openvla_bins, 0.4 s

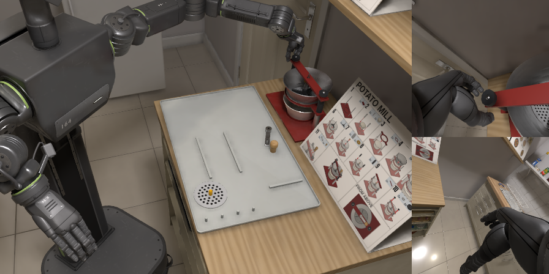R -257 190 792, -1 71 70, 84 39 -38, 81, tips 13 -10 103, 18 89 104, 3 90 105, -11 90 102, -24 88 86. L 314 -293 1477, 0 71 71, -70 51 -51, 43, tips 13 -11 104, 17 -66 105, 3 -66 105, -11 -67 102, -23 -68 92. Base. Camera 1012, 0 -71 -70

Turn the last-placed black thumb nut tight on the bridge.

128 128 128 128 128 128 255 128 128 128 128 128 128 128 128 128 128 128 128 128 128 128 146 147 109 128 128 128 130 128 128 128 128 128 128 128 128 128 128 128 128 128 128 128 128 128 128
